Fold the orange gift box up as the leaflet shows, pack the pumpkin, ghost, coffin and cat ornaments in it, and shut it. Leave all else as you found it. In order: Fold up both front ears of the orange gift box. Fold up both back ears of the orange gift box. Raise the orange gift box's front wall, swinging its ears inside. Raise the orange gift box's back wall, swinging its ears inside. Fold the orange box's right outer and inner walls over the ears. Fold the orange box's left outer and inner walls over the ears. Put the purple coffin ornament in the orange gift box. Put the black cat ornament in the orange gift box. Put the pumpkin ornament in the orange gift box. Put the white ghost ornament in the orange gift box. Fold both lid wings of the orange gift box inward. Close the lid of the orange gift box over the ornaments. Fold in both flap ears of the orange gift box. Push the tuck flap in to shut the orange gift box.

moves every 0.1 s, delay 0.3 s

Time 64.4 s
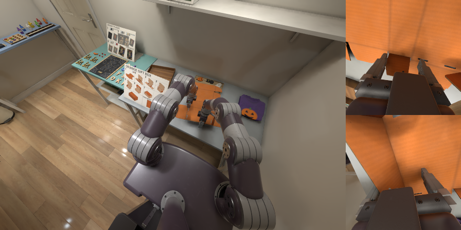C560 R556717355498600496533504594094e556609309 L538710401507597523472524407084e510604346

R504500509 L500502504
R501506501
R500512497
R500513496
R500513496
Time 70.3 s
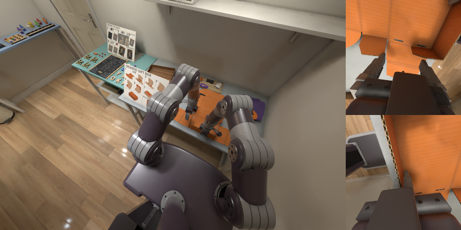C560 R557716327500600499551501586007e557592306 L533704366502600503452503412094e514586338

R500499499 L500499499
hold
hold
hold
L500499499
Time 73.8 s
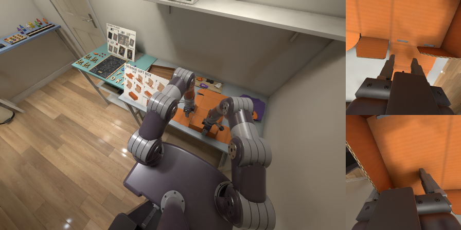C560 R563717339499600498550502587083e561598308 L535709377514599499452506412017e508594345

L526494500
L524496490
L521499489
L519503490
L517507491500500499500
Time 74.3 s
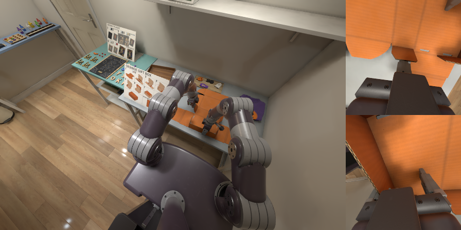C560 R563717339499600498550502587083e561598308 L547706385523597499454510412000e510599346

L516512492498500497500
L514516493497500495500
L511519494498501494500
L507520496498501495500
L504514498
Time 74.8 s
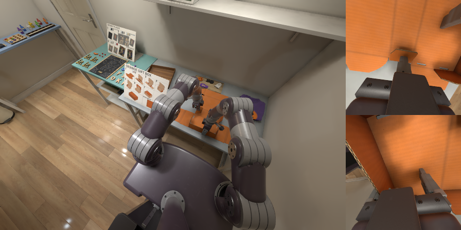C560 R563717339499600498550502587083e561598308 L556711381526596497454510412000e515604344

L501505498500500499519
L501484498501500501500
L500462498502499503540
L496453503506499505529
L490459505509498509538
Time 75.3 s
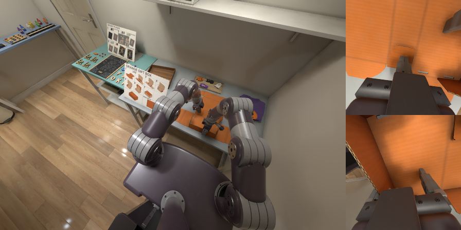C560 R563717339499600498550502587083e561598308 L558713380530595496454510412019e515607344

L485473508512498512500
L483489509513498512508
L487514507510498509500
L493535504506499505500
L497538501
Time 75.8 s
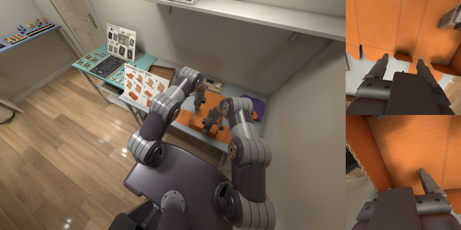C560 R563717339499600498550502587083e561598309 L552696383515598514454520413085e516588339

L499528500501500501500
L499515500
hold
hold
hold
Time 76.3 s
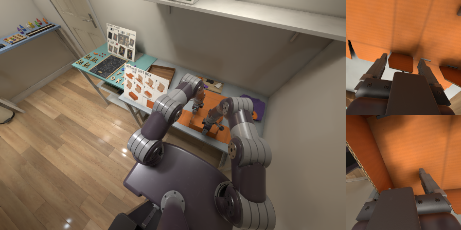C560 R563717339499600498550502587083e561598308 L551711384511598519454522414085e519600340

hold
hold
L501500500
hold
hold
L500500500
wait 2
L500501499499499501500
L499502498
L499500497504499499500
L498497497509500496500
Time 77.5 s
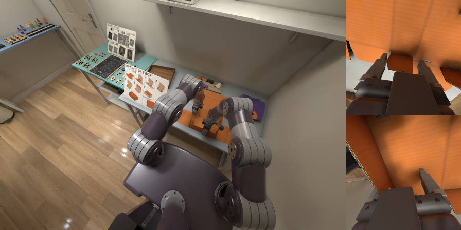C560 R563717339499600498550502587083e561598308 L550711384510598519454522414085e519600340

L498495496510500495500
L498495495509500495500
L497494491
L496492489
L495491489495500503500
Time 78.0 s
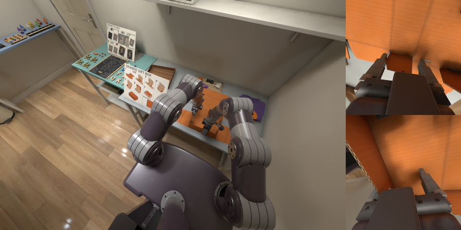C560 R563717339499600498550502587083e561598308 L550710383515594530457534416085e517598335

L494490489490500506500
L493490488487500507500
L493489486485500507500
L492489482482500508500
L491490479481501509500
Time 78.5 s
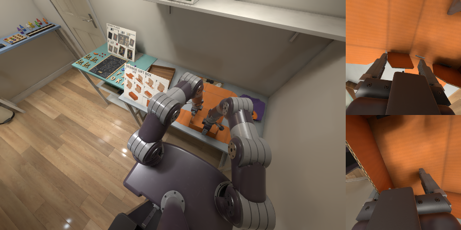C560 R563717339499600499550502587083e561598308 L547705378512596525456528415086e518589337

L490493478482501509500
L489498477487500506500
L488504476492500504500
L488511476
L489515479496500502500
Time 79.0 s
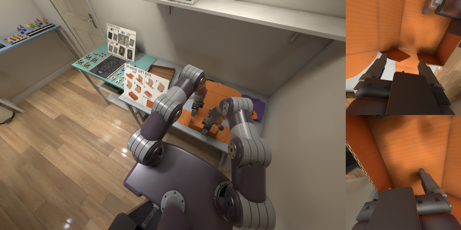C560 R563717339499600499550502587083e561598308 L544698370499600498454498411086e518586338

L493514487
L496512495
hold
hold
L501510501501500500500
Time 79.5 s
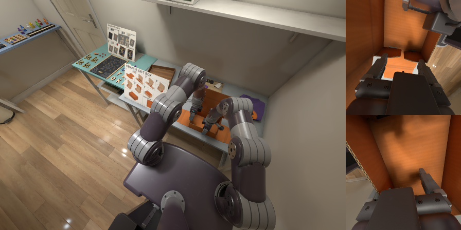C560 R563717340499600499550501587083e561599309 L540699362498600496454495411083e518583337

R500503498497500501504 L501511501504500498500
R500484498 L501510500502500499500
R500461499498500501506 L501509500499500501496
R500447499
R501448497498501501492 L500508500498500501497
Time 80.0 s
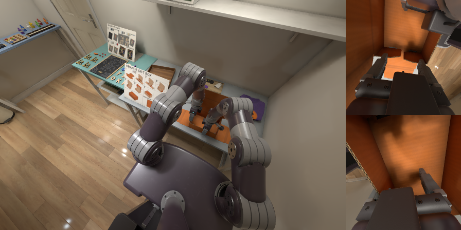C560 R563717339499600498550502587087e561596308 L540700362501600501454502411084e518582336

R510462496499507500500
R520478494499514499489
R526491493499517499500
R528497494500518499489
R529500493500519499500
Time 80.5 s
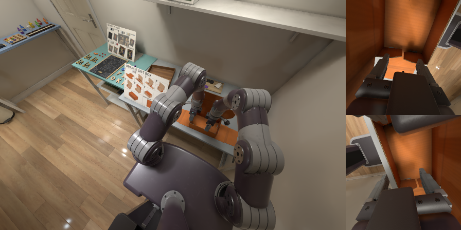C560 R566694337499600498556503583074e563578301 L540700361501600501454501411075e518582336

R529500493500519499490
R528500493501518498500
R528500493501518498489
R528500493500519498500
R528500493500519498489
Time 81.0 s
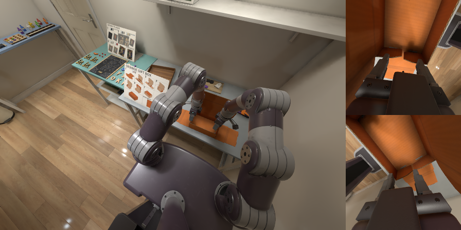C560 R581693333499600498581502559052e573576298 L539700361501600501454501411075e518582336

R528500493501519498500
R528500494501518498489
R528500494500518498500
R528501493500518498490
R528502493501519498500
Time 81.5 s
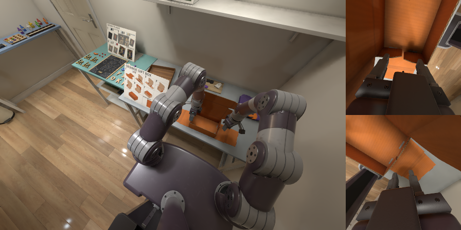C560 R596693329502600500596498528020e581577295 L539700361500600501454501411075e518582336

R528504493501519498500
R527508492500518498500
R526513492500518498491
R526522491501519498500
R525531490501519498500
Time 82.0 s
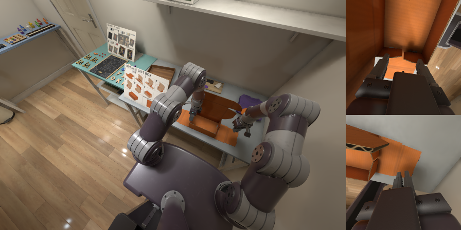C560 R611694325504600499600496493009e590580292 L539700361500600501454501411075e518582336

R524538490501518498500
R522540490501517498500
R513531493501511499500
R504518498
R500510501 L500507500
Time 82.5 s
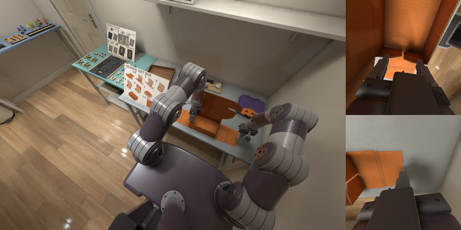C560 R624709320506600498591493460000e600595292 L539700361500600501454501411075e518582336

R499507501
R499504500
hold
hold
hold
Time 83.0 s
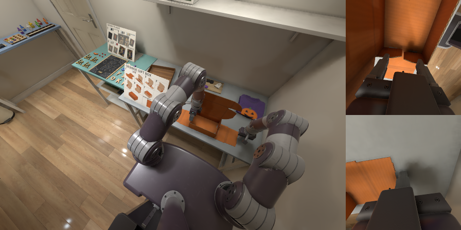C560 R627717319507600499588493454000e601600292 L539700361500600501454501411075e518582335

hold
hold
R500500501
R500500502
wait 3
R495499503
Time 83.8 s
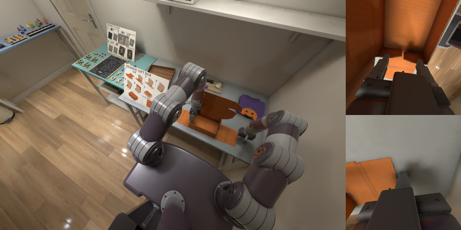C560 R627718319507600499589493454000e601600292 L539700361500600501454501411075e518582335

R491498506
R491498505
R494498503
R497495501500500501500
R498491501501500502500
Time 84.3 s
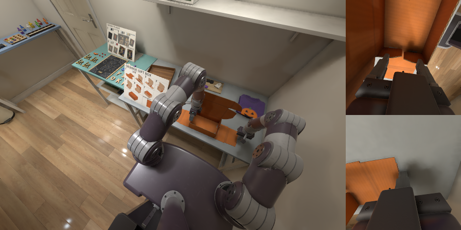C560 R624717321507600499589493454000e599600294 L539700361500600501454501411075e518582335

R499484501501500502500
R497479501501500502500
R493474503502500504500
R488469506503500506500
R482467509503500507500
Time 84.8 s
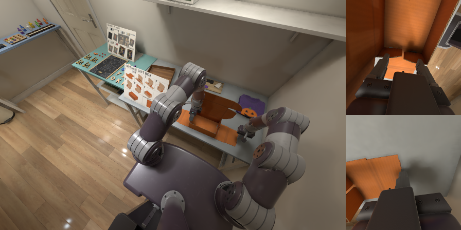C560 R623711321505600500589496454000e599594292 L539700361500600501454501411075e518582336

R481471509503500507500
R501492499501500503500
R523515489498500498500
R526533487497500496500
R518539492498500496500
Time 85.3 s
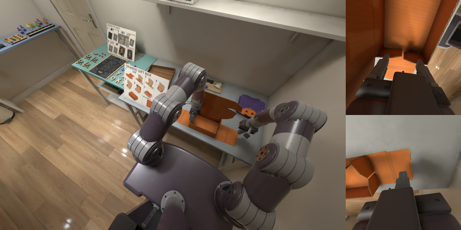C560 R618698324496600505589506454000e597583290 L540700361501600500454501411075e518582336

R508535497499500497500
R500526500
R494515503501500502500
R490504505503500505500
R490494505505500508500
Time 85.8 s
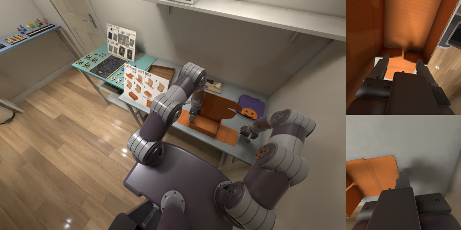C560 R625715320500600502589500454000e602598291 L539700361500600501454501411075e518582335

R491486503505500510500
R490478504505500510500
R487472507504500507518
R486468507501500501500
R485465507497500495540
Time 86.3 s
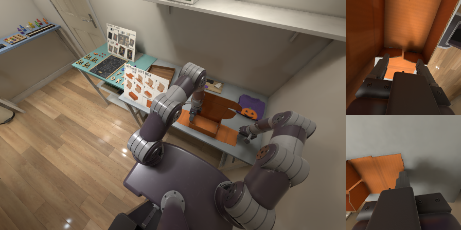C560 R621711322486599509588516455000e604596289 L539700361500600501454501411075e518582336

R484466508496500493500
R484470509496500493500
R489482506497500495500
R495493502
R499499500
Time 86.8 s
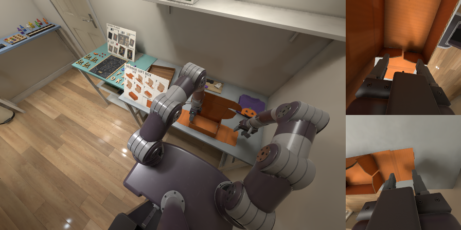C560 R613694326493600506588509454045e594580290 L540700361500600500454501411075e518582336

hold
R502502499499500500476
R514511494497500497500
R526521488496500494461
R530528486496500493500
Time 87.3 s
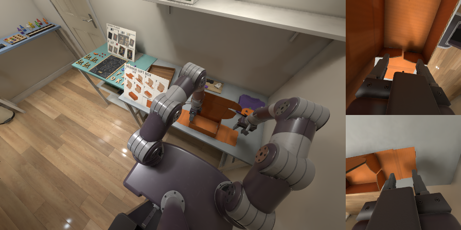C560 R612693327495600505588506454045e593579290 L539700361500600500454501411075e518582336

R527532487496500493495
R518537492497500495500
R508538496499500497500
R502529499
R500518500
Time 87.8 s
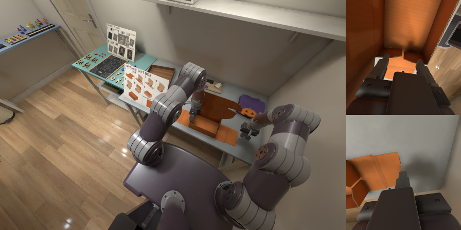C560 R625708320505600497589495454000e599593292 L539700361500600501454501411075e518582336

R500510501
R500507501
hold
hold
R494501500
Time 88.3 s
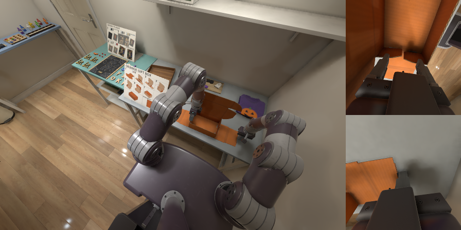C560 R626718320506600497589494454000e601601293 L539700361500600501454501411075e518582335

R489501500
R489501500
R493500500
R495497501500500501500
R495492501501500502500
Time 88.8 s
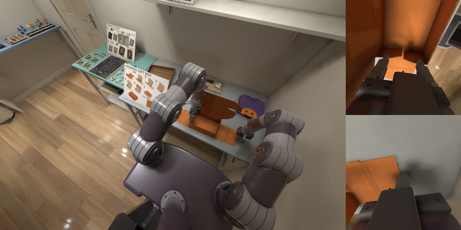C560 R623718320507600498588493454000e599601294 L539700361500600501454501411075e517582336

R495484502501500503500
R494478503501500503500
R490473505502500504500
R485468507503500506500e497471497 Le502507501
R477463511504500508500
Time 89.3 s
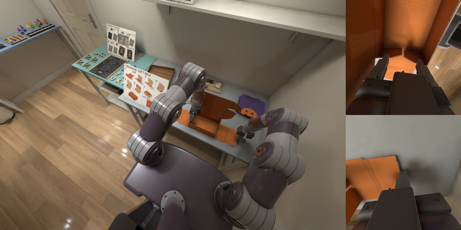C560 R622712320504600498589496454000e598595292 L539700361500600500454500411075e517582335

R474465512504500508500
R490484505
R510504495500500500500
R522514490499500498500
R523518489498500497500
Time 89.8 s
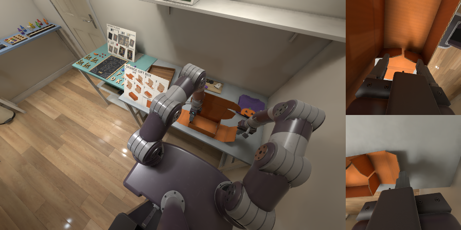C560 R614698324494600504589507454000e596583291 L540701361500600500454500411075e518583335

R519527492498500497500
R514534494498500496500
R507524497
R502508499
hold
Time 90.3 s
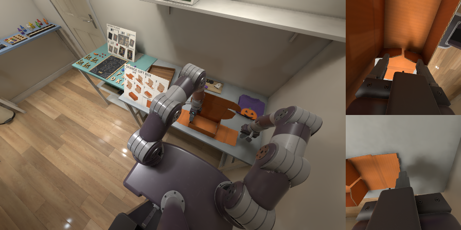C560 R625711319498600501589502454000e602595290 L539701361500600500454500411075e517583335

hold
hold
hold
R496510499500501500500
R492519498
R489515501501501502500
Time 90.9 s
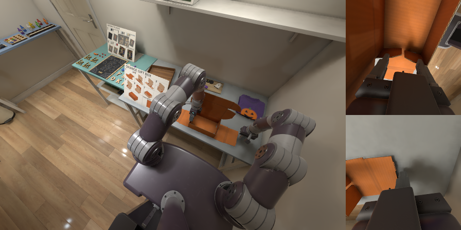C560 R625713319500600501589500454000e602596291 L539701361500600500454500411075e517583335

R487504505503501505500
R488494505505500508500
R489486504505500511500
R487478506505500510500
R485473508504500507518
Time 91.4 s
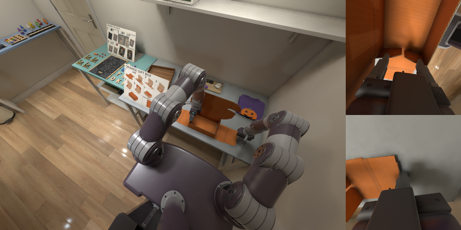C560 R621718320493600504588508453000e603600291 L539701361500600500454500411075e517583335

R484468510500500501500
R484465511497500496540
R484466512496500493529
R485470511496500492500
R490481507
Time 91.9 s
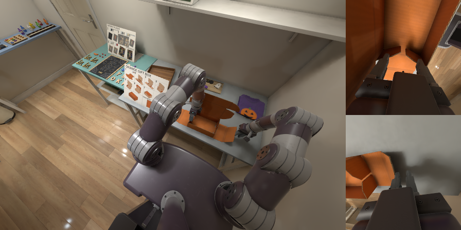C560 R614703324487599508587515453040e599588290 L539701361500600500454500411075e517584336

R496492503
hold
hold
hold
R486492508501500501522 L499506500
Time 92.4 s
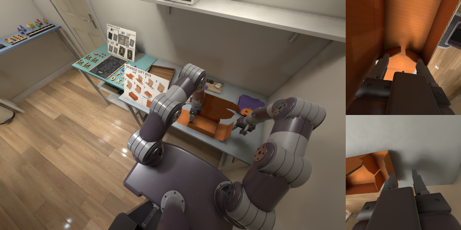C560 R611695327494600504588507453046e592580291 L539701361500600500454500411075e517583335

R474486515501499503540 L499506501
R469488517503499506500 L499506501500500500500
R470495516504500508514
R469502516505500510500
R469507516505500511500
